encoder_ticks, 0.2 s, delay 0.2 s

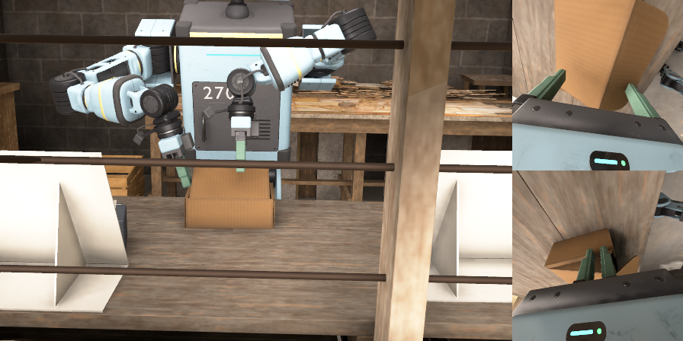R joints 90 38 -79 103 -97 77 -25, 473 -108 84, 1 30 -95, -100 4 1, 12. L joints 126 13 -117 105 84 -64 4, 466 25 118, 28 1 -96, -96 -1 -28, 110. Torso joints 469. Base. Camera 1903 64 491, -97 0 -26, 0 100 1
3067,2477,1152,3216,948,2924,1760,12,3483,2192,713,3246,3006,1320,2096,110,469,0,0,2048

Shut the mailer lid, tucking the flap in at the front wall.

3060,2473,1141,3212,935,2923,1762,13,3494,2196,719,3282,3001,1310,2126,110,468,0,0,2048
